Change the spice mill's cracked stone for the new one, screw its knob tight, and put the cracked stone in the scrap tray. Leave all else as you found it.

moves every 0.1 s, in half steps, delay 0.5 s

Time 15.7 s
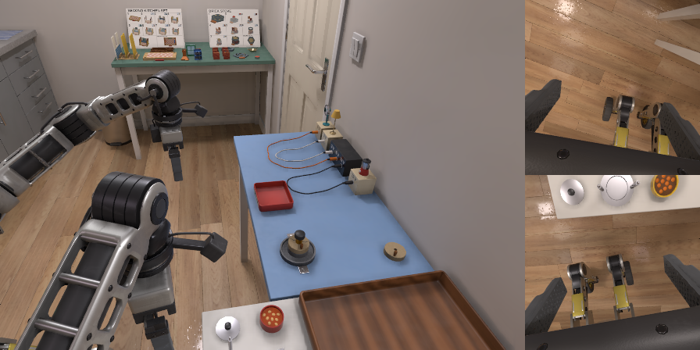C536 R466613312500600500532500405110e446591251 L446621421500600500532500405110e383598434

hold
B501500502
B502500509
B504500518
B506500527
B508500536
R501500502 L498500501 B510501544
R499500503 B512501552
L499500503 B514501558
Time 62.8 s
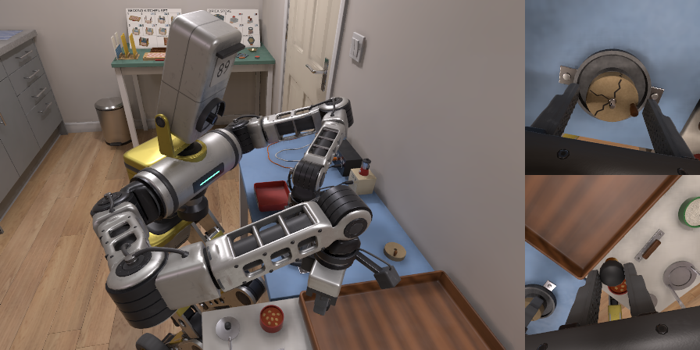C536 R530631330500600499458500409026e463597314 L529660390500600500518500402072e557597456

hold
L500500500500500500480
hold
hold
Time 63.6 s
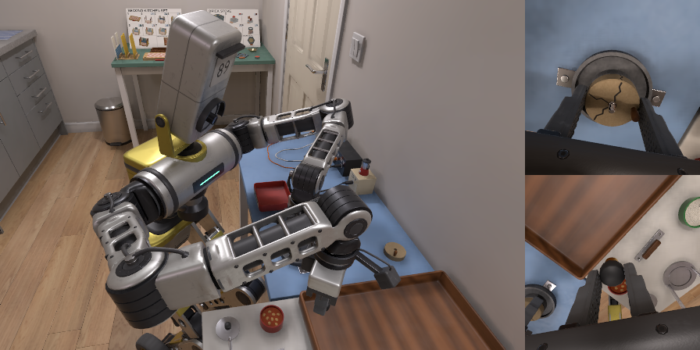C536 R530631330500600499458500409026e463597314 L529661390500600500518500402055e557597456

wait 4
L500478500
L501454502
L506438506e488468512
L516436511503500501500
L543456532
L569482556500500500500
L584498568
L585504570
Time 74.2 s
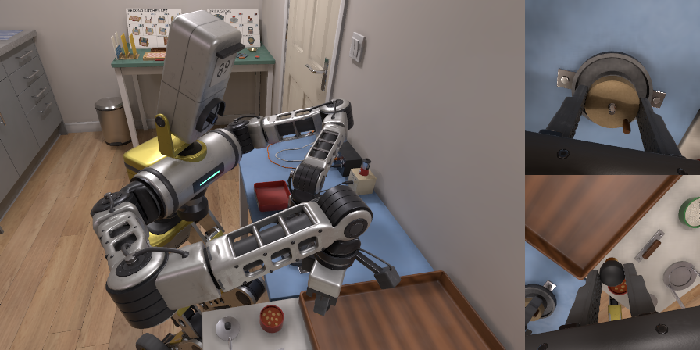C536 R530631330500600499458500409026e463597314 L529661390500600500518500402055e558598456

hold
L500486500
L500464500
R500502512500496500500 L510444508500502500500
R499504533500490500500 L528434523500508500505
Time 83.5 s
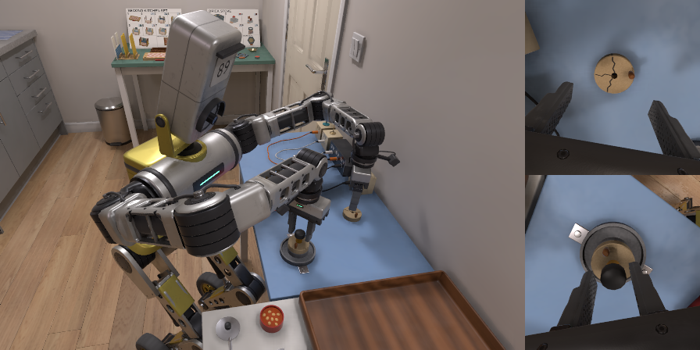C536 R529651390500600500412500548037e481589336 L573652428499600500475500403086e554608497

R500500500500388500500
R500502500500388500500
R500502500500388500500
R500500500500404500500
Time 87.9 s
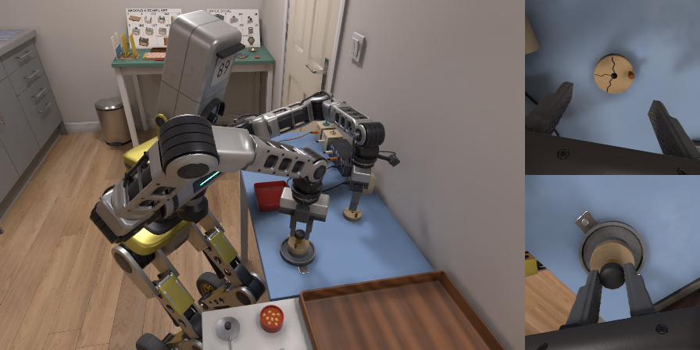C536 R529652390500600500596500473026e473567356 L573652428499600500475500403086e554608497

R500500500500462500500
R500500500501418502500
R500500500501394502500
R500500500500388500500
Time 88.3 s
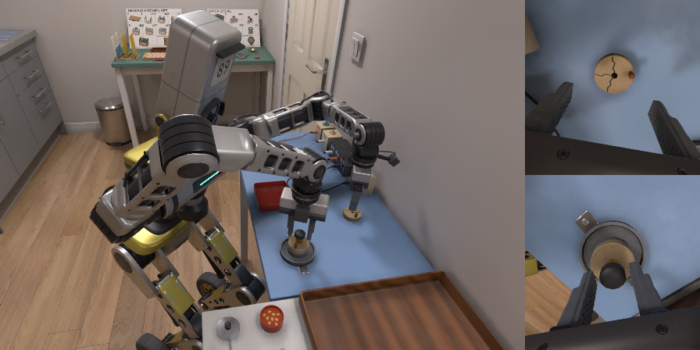C536 R529652390500600500596500473038e473567356 L573652428499600500475500403086e554608497

R500500500500388500500
R500500500500388500500
R500500500502388499500
R500500500502388499500
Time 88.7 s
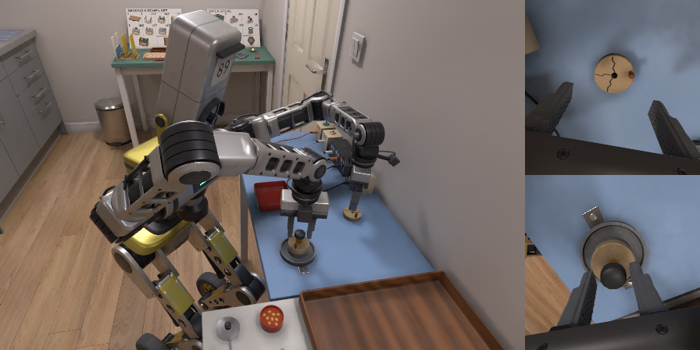C536 R529651390499600500600501503038e474569352 L573652428500600500475500403086e554608497

R500502500500388500500e509528480
R500502500500388500500
R500500500500388500500
R500500500500388500500
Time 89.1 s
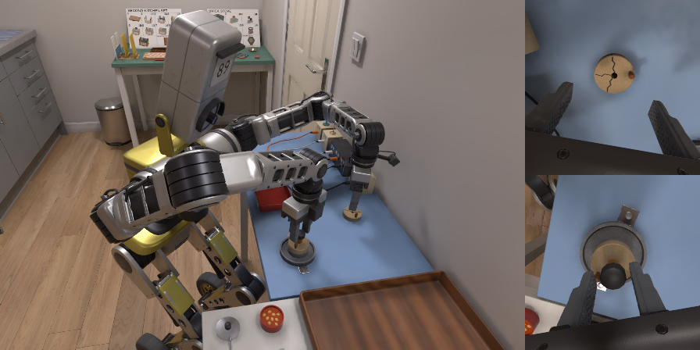C536 R529651390499600499565501576038e477576345 L573652428499600500475500403086e554608497

R500500500500388500500
R500500500501388502500e509526488
R500500500501388502500
R500500500502388499500
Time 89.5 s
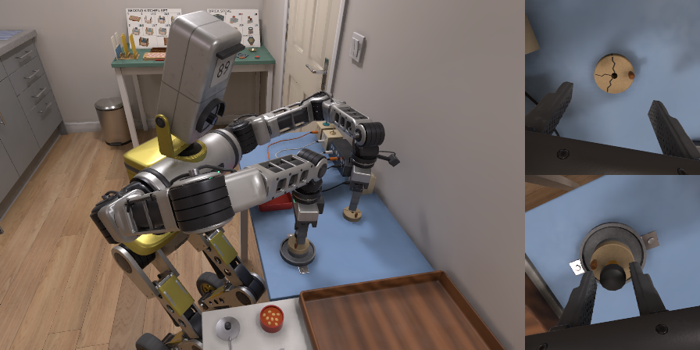C536 R529652390500600500487500599038e479582340 L573652428499600500475500403086e554608497

R500500500502388499500
R500500500500388500500e506520494
R500500500500388500500
R500500500500388500500
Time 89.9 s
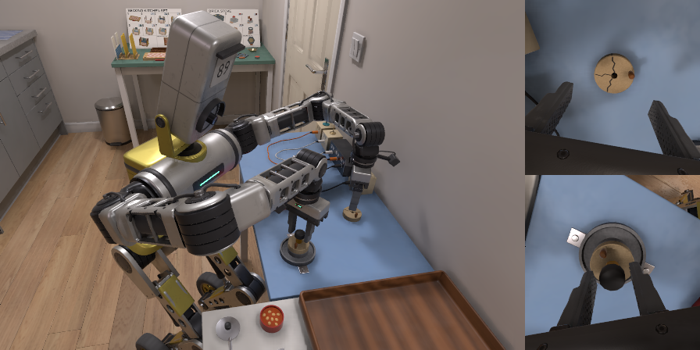C536 R529652390499600500418500557038e481589336 L573652428500600500475500403086e554608497

R500502500500388500500
R501502502500388500500
R500500500500388500500e506516499
R500500500500390500500
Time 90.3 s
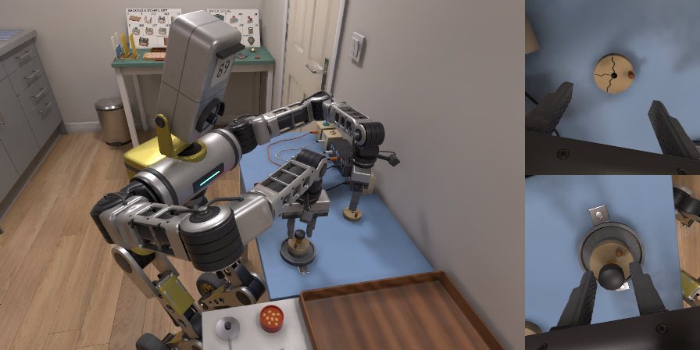C536 R529651390500600500403500477038e483594334 L573652428499600500475500403086e554608497

R500500500500426500500
R500500500500470500500
hold
R500500500500500500484
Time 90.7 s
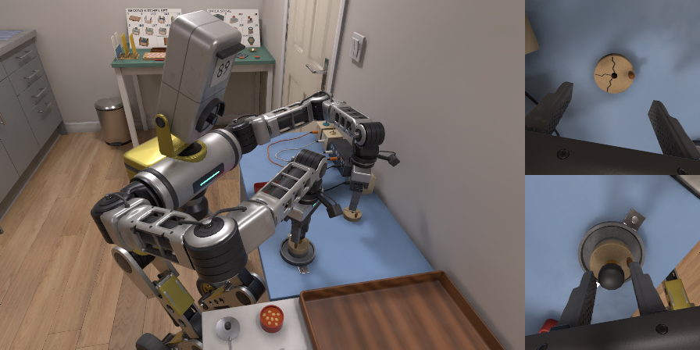C536 R529652390500600500452500413038e484600333 L573652428499600500475500403086e554608497

hold
hold
hold
R499500498500504500500
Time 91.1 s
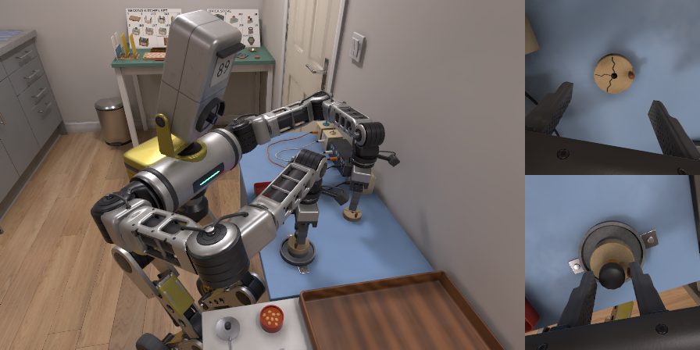C536 R529652390500600500504500400038e485602333 L573652428499600500475500403086e554608497

R499500498500538500494
R500500500498582501500
R500500500498606501500
R499500498500612500500e493476504
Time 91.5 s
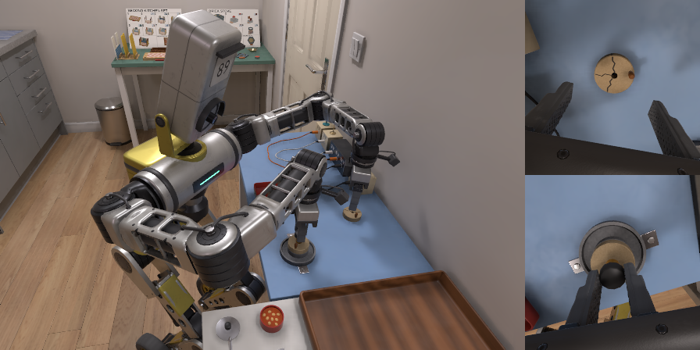C536 R529652390500600500504500400026e485602333 L573652428499600500475500403086e554608497

R499500498498612501500
R499500498498614501500
R499500498500614500500
R499500498498612501500e491472508
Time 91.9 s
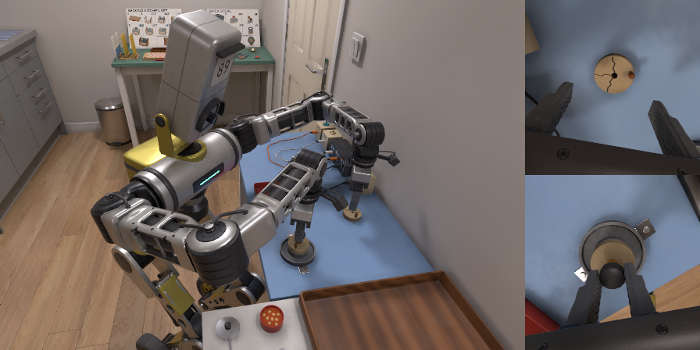C536 R529652390500600500465500406026e485601333 L573652428499600500475500403086e554608497

R499500498498612501500
R499500498498612501500
R499500498498612501500
R499500498498612501500e491470512
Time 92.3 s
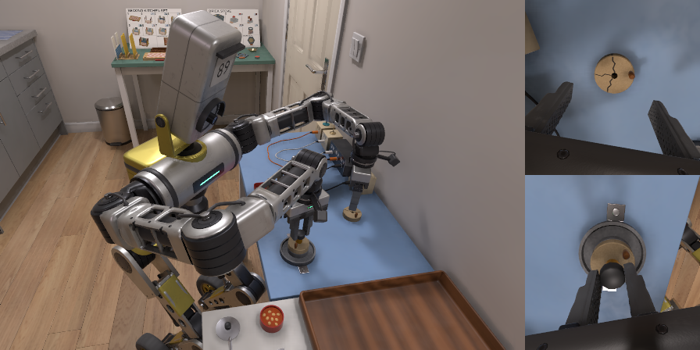C536 R529652390500600500407500463026e484596334 L573652428499600500475500403086e554608497

R499500498498612501500
R499500498498614501500
R497500499501614502500
R497502499500612500500e488466519
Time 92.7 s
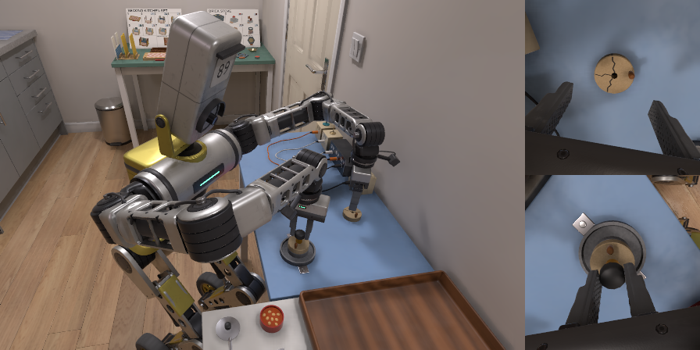C536 R529652390500600500410500544026e482591335 L573652428499600500475500403086e554608497

R497500499498612501500
R497502499499612503500
R497502499499612503500
R497502499498612501500
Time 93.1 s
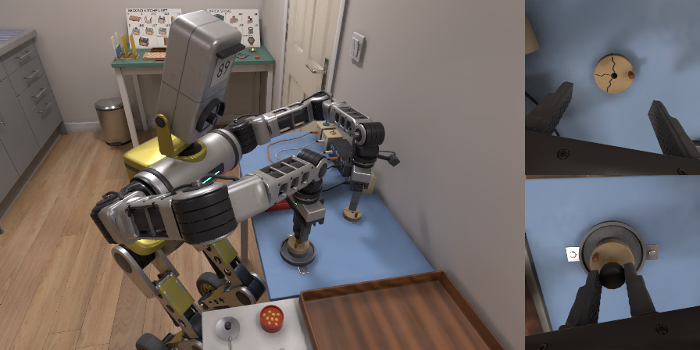C536 R529652390500600500473500596026e480585338 L573652428499600500475500403086e554608497

R497502499498612501500e486466534
R498502501499612503500
R498502501498612501500
R498502501498610501500
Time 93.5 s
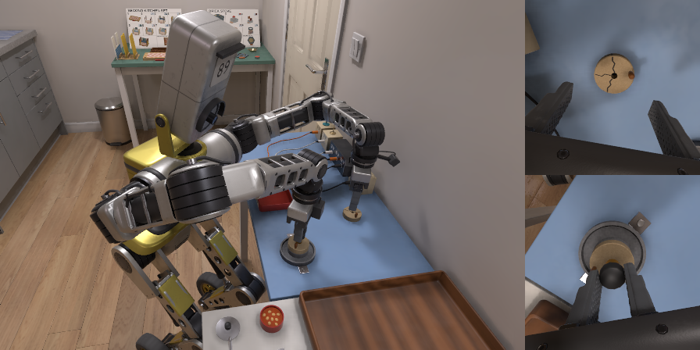C536 R529652390500600500553500585026e478578342 L573652428499600500475500403086e554608497

R498502501500574500500
R498500501500530500500
hold
hold
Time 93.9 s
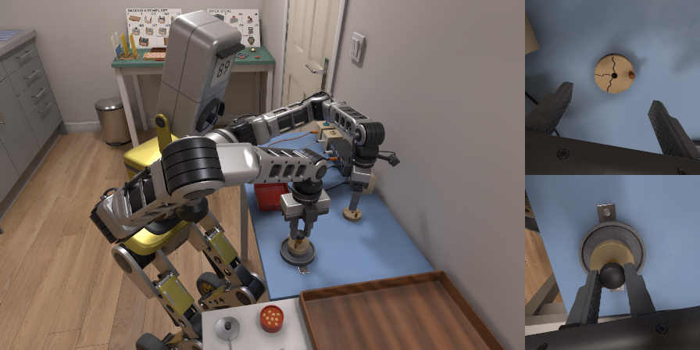C536 R529652390500600500599500517026e475572349 L573652428499600500475500403086e554608497

R500500500501498502514
R500500500501498502511
hold
hold
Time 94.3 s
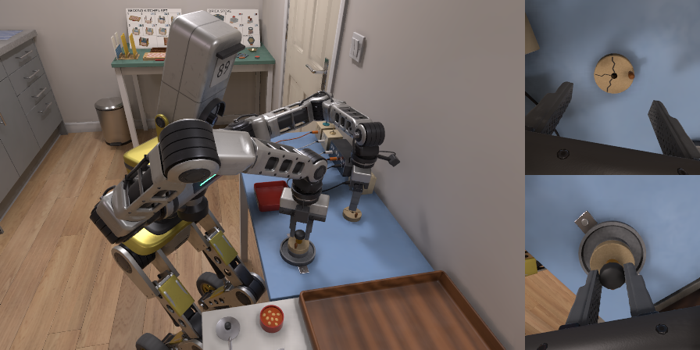C536 R529652390500600500596500473026e473568354 L573652428499600500475500403086e554608497

R500500500500500500500
R500500500
R500500500500482500500
R500500500500440500500
R500500500500404500500
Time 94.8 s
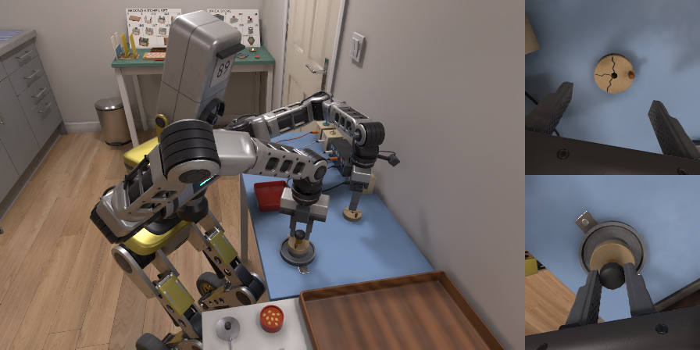C536 R529652390500600500596500473037e473568354 L573652428499600500475500403086e554608497

R500500500500390500500
R500500500500388500500
R500500500500388500500e511528472
R500500500500388500500
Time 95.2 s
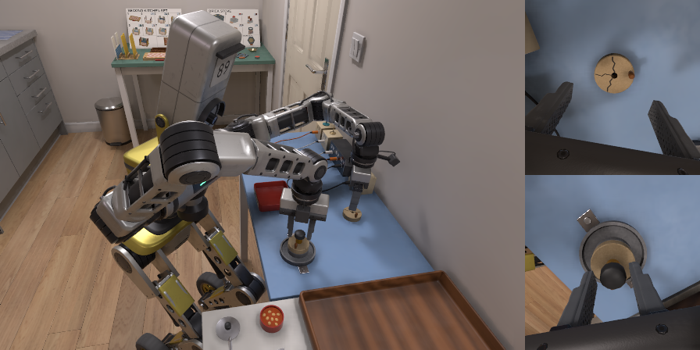C536 R529652390500600500599500484037e473568353 L573652428500600500475500403086e554608497

R500500500500388500500
R500502500500388500500
R500502500500388500500
R500500500501388502500e510528482
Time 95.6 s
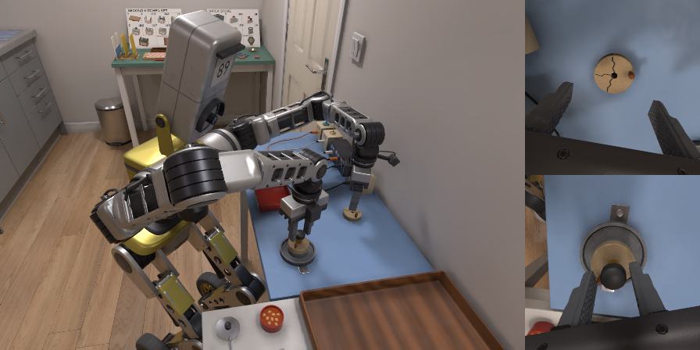C536 R529652390500600500580500561037e476574346 L573652428500600500475500403086e554608497

R500500500503388501500
R500500500502388499500
R500500500500388500500
R500500500500388500500e508524490
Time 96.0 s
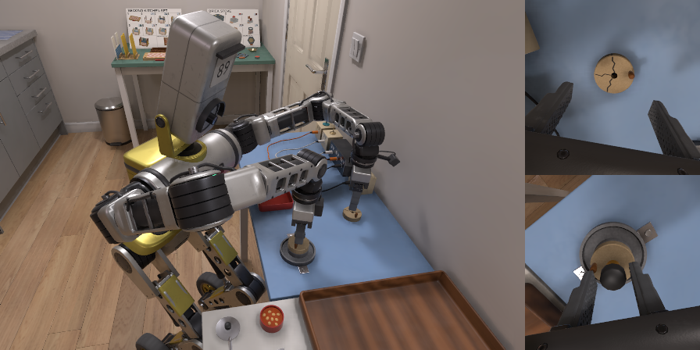C536 R529652390500600499508501600037e479581341 L573652428499600500475500403086e554608497

R500502500500388500500
R500500500500388500500
R500500500500388500500
R500500500500388500500
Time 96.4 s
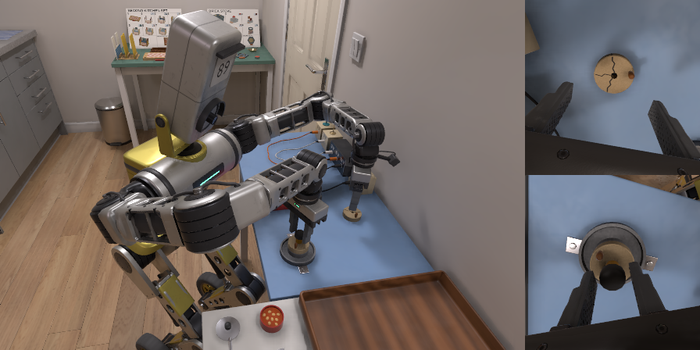C536 R529652390500600500432500573037e481587337 L573652428500600500475500403086e554608497

R500500500500388500500e503518493
R500500500501388502500
R500500500501388502500
R500500500500388500500
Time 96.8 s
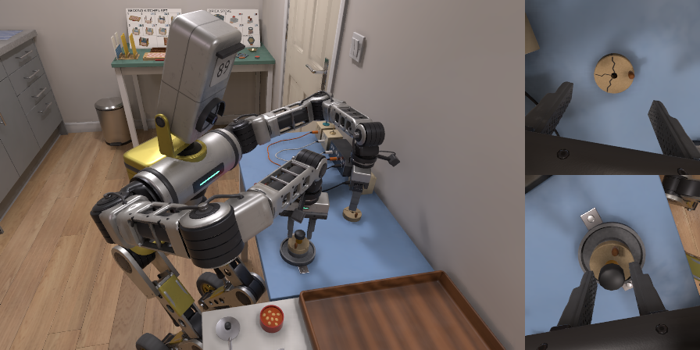C536 R529652390500600500400500498037e483593335 L573652428500600500475500403086e554608497

R500502500500388500500
R500502500500404500500
R500500500500446500500
hold
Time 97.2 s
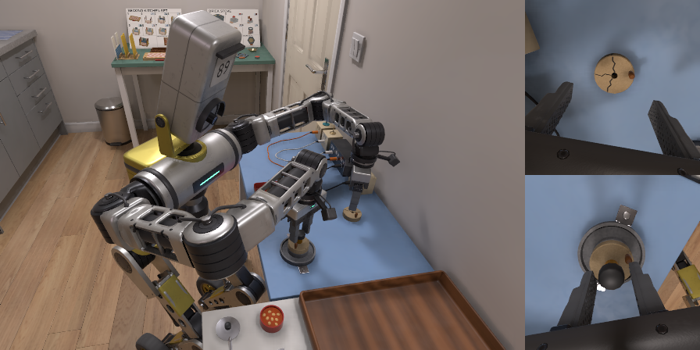C536 R529652390499600500434499425037e484598333 L573652428499600500475500403086e554608497

hold
R501500502500502500484
hold
R500500500500500500500
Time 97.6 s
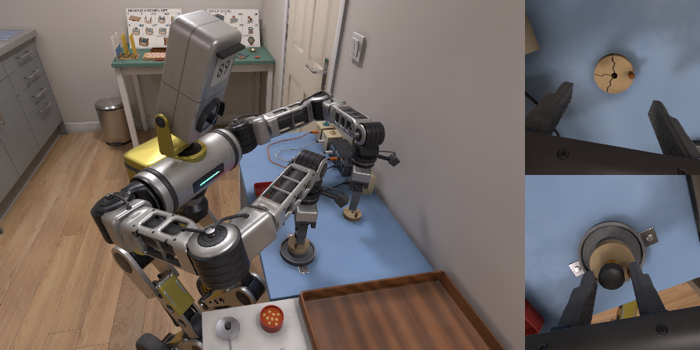C536 R529652390500600500502500400037e485603333 L573652428499600500475500403086e554608497

hold
R500500500500518500494e498492501
R500500500500560500500
R500500500500596500500
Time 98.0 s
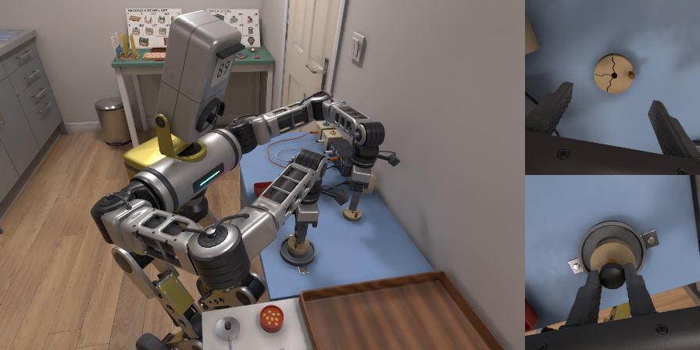C536 R529652390500600500504500400026e485603333 L573652428499600500475500403086e554608497

R501500497500610500500
R501500497500612500500e492474502
R501500497500612500500
R499500498498614501500
R499500498498614501500
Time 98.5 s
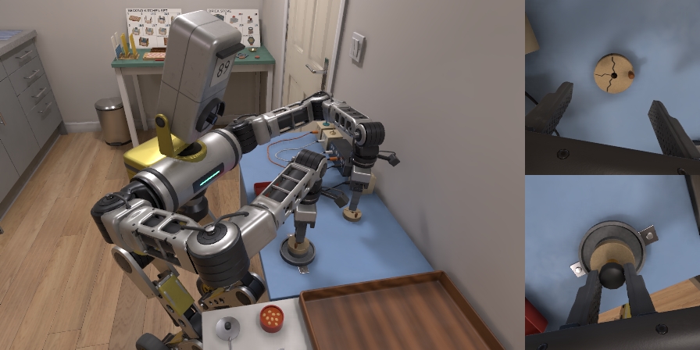C536 R529652390500600500484500401026e485602333 L573652428500600500475500403086e554608497

R499500498498612501500
R499500498498612501500e492472510
R498500497498612501500
R498500497498612501500
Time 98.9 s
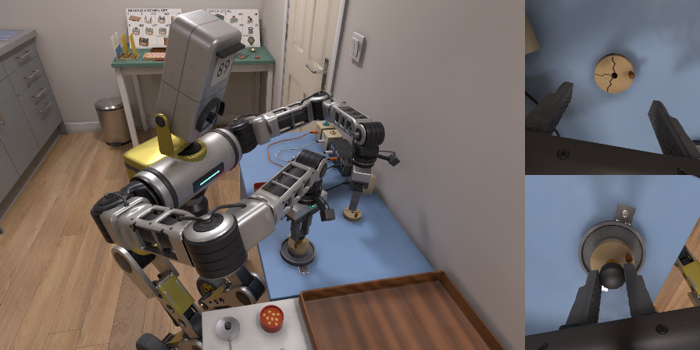C536 R529652390500600500417500444026e484597333 L573652428500600500475500403086e554607497

R498500497498612501500
R498500497498614501500e492468517
R497500499499614503500
R497500499499612503500
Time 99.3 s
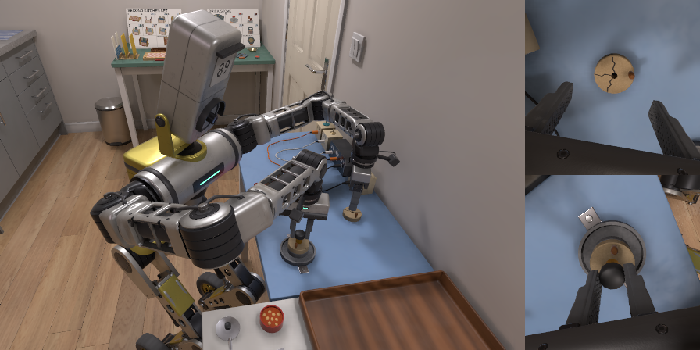C536 R529652390500600500403500525026e482592335 L573652428499600500475500403086e554608497

R497500499499612503500
R497500499499612503500e489466523
R497500499499612503500
R497500499498612501500
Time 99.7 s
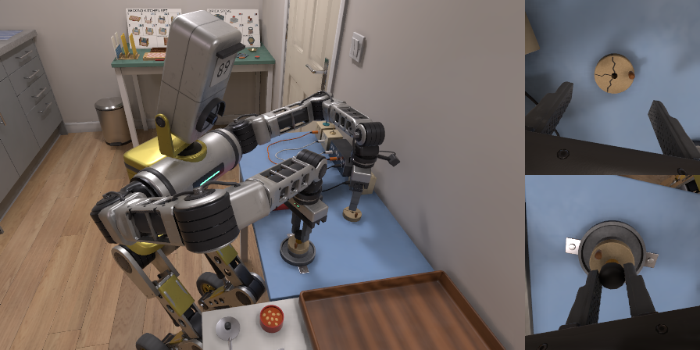C536 R529652390500600500453500588026e481586337 L573652428499600500475500403086e554608497

R497500499498612501500
R497500499500612500500
R498500501498612501500
R498500501499612503500
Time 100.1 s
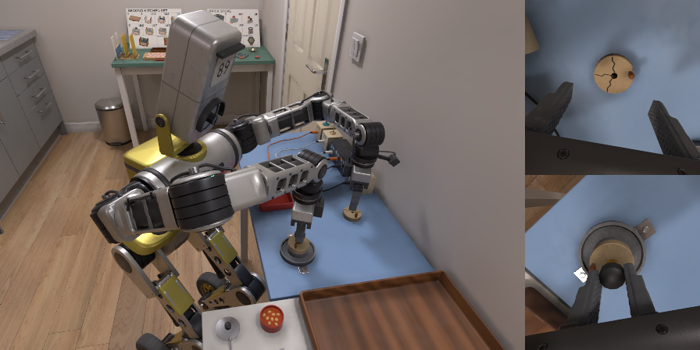C536 R529652390500600500534500594026e478580341 L573652428499600500475500403086e554608497

R498500501500596500500
R498500501500552500500
hold
hold
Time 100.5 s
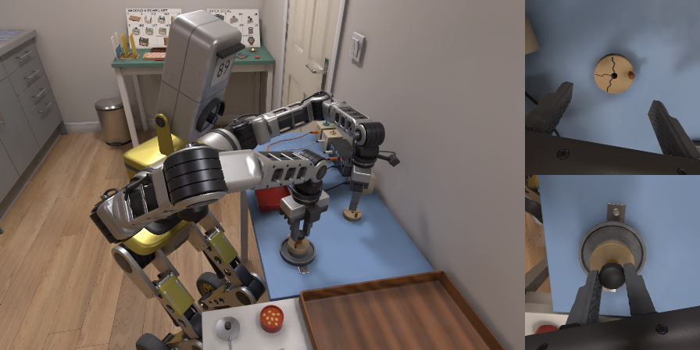C536 R529652390500600500593500537026e476573347 L573652428499600500475500403086e554608497

R498500501499500503514
R498500501501500502512
R500500500500500500500
R502500499
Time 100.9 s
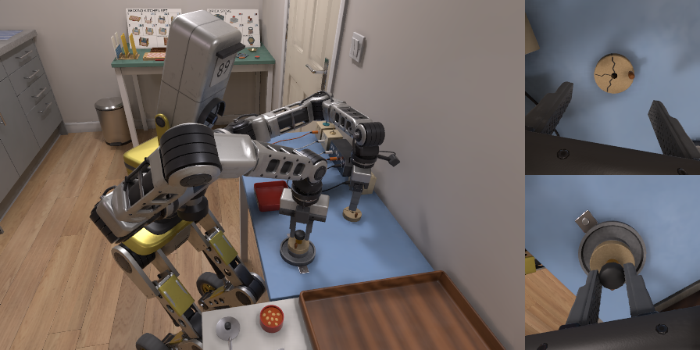C536 R529652390500600500597500474026e474568353 L573652428499600500475500403086e554608497

R502500499500496500500
R500500500500462500500
R500500500500418500500
R500500500500394500500e510524470
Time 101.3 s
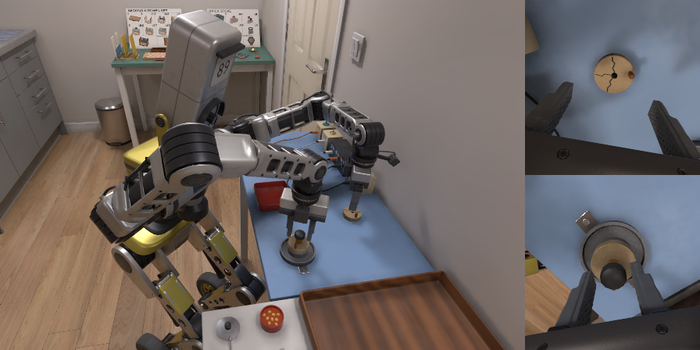C536 R529652390499600500596501473038e474569353 L573652428499600500475500403086e554608497

R502500499502390499500
R500500500500388500500
R499500498500388500500
R500500500500388500500
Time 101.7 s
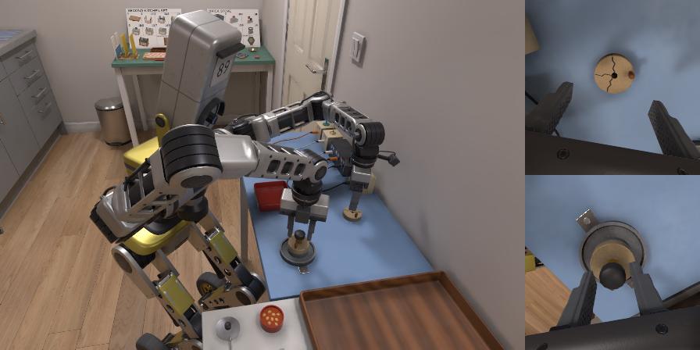C536 R529652390500600500599500484038e474569352 L573652428500600500475500403086e554608497

R500500500500388500500
R500500500500388500500
R500500500500388500500e508526483
R500500500502388499500
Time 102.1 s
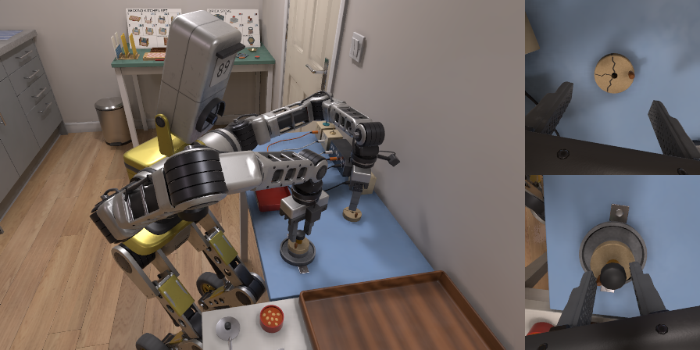C536 R529652390500600500580500561038e477575345 L573652428499600500475500403086e554608497

R500500500500388500500
R500502500500388500500
R500500500501388502500
R500500500501388502500e506522491
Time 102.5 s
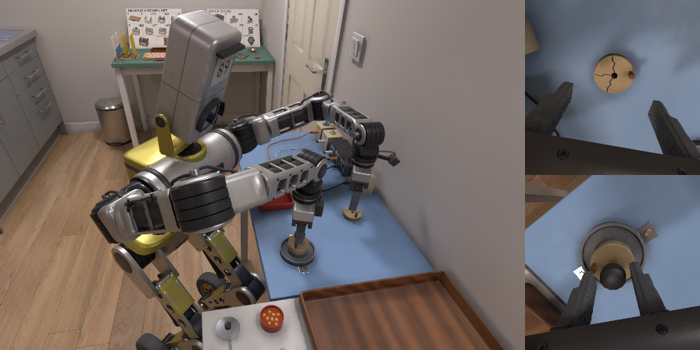C536 R529652390500600499508501600038e479583339 L573652428500600500475500403086e554608497

R500500500500388500500
R500500500500388500500
R500500500500388500500
R500500500502388499500
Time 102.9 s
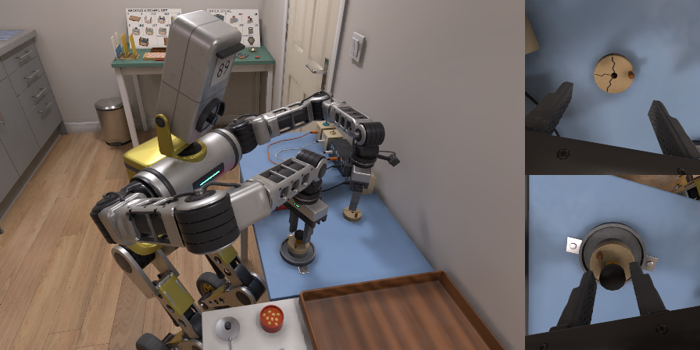C536 R529652390500600500432500573038e481589336 L573652428499600500475500403086e554608497

R500500500500388500500
R500500500500388500500e506516499
R501500502500388500500
R500500500501388502500
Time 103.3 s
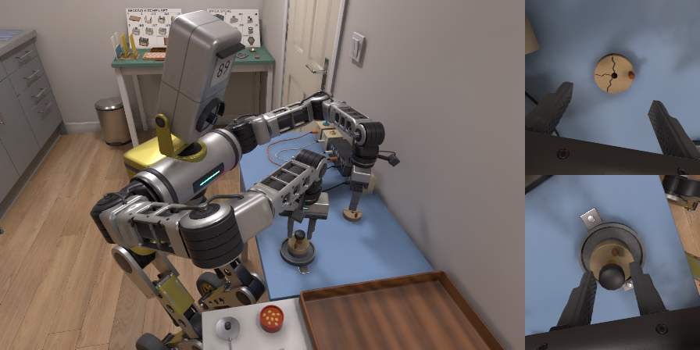C536 R529652390499600500400499498038e483594334 L573652428499600500475500403086e554608497

R500500500500390500500
R500500500500424500500
R500500500500468500500
hold
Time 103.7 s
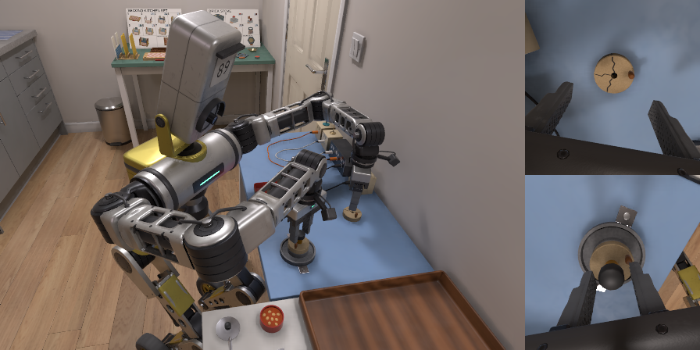C536 R529652390500600500434500425038e484599333 L573652428499600500475500403086e554608497

R500500500500500500482
hold
hold
R499500498
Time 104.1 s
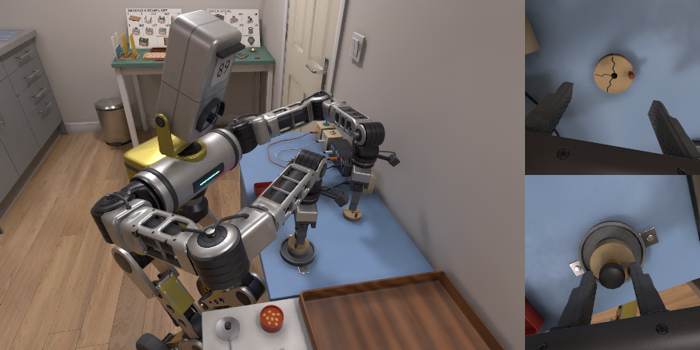C536 R529652390500600500501500400038e485603332 L573652428500600500475500403086e554608497

R499500498500504500500
R499500498498536501492
R499500498498576501500
R499500498498598501500e495480503
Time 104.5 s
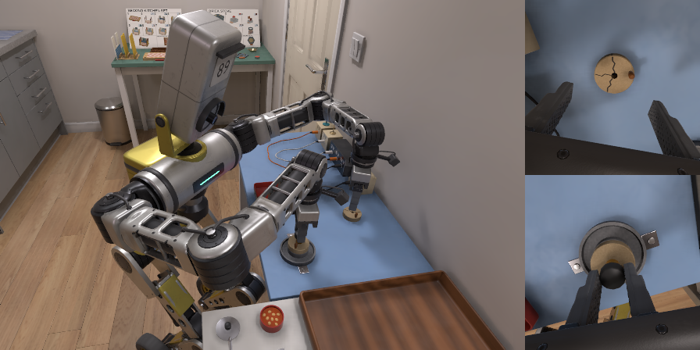C536 R529652390500600500505500400026e485603332 L573652428499600500475500403086e554608497

R499500498498604501500
R499500498498604501500
R499500498498604501500
R499500498498604501500e493472507
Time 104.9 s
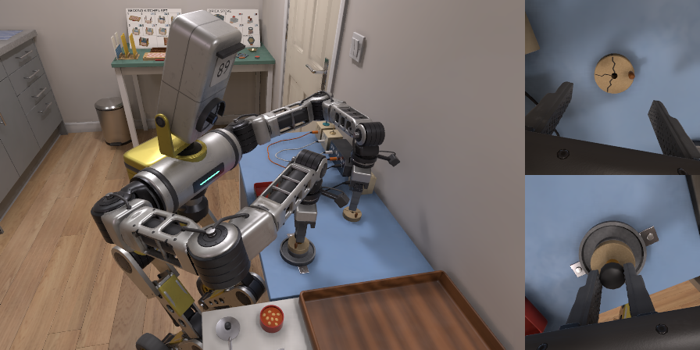C536 R529652390500600500486500401026e485603333 L573652428499600500475500403086e554608497

R499500498498604501500
R499500498498602501500
R499500498498602501500
R499500498498604501500
